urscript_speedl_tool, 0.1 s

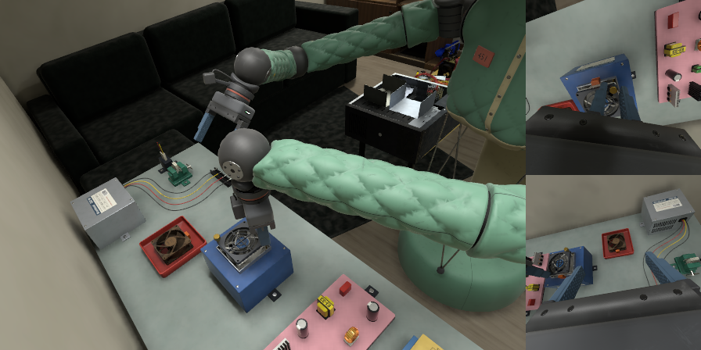R -190 443 646, -57 64 -51, -66 0 75, 108. L -79 531 430, 0 100 0, 20 0 -98, 22. Camera 670, -10 65 75, 99 15 0

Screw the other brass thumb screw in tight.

speedl(in_tool([0.000, 0.000, 0.000, 0.00, 0.00, 0.00]), a=5) # right
rq_move(4) # right
speedl(in_tool([-0.002, -0.002, -0.078, 0.00, 0.00, -1.79]), a=5) # left
rq_move(203) # left
